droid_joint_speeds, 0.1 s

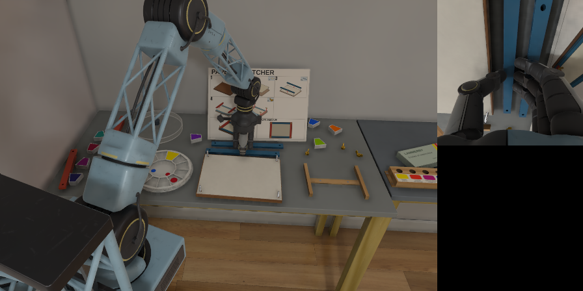R joints -1 42 -9 99 9 40 -31, 745 -69 31, 0 0 -100, 95 32 0, 13, tips 0 -19 176, 30 17 178, 0 17 178, -30 17 178. Torso joints 448. Base. Camera -247 -398 864, 72 32 -62, 40 -92 0

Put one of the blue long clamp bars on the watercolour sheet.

[0.00, 0.00, 0.00, 0.00, 0.00, 0.00, 0.00, 0.98, 0.000, 0.010, 0.000, 0.000, -0.010, 0.000, 0.000, -0.010, 0.000, 0.000, -0.010, 0.000, 0.000, 0.000, 0.000, 0.00]
